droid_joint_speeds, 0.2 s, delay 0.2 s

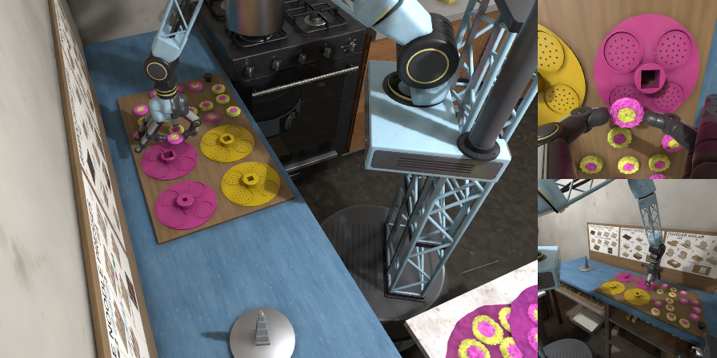R joints 3 51 3 100 -3 27 -24, 749 -3 51, 4 1 -100, 89 45 4, 48, tips 0 -37 159, 30 119 162, 0 34 160, -30 113 166. Torso joints 585. Base. Camera 294 915 947, 11 -66 -75, -99 -15 -1

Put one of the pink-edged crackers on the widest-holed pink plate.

[-0.01, 0.05, -0.01, 0.03, 0.00, -0.08, 0.01, 0.78, 0.000, 0.000, 0.000, 0.000, 0.000, 0.000, 0.000, 0.000, 0.000, 0.000, 0.000, 0.000, 0.000, 0.000, 0.000, 0.00]
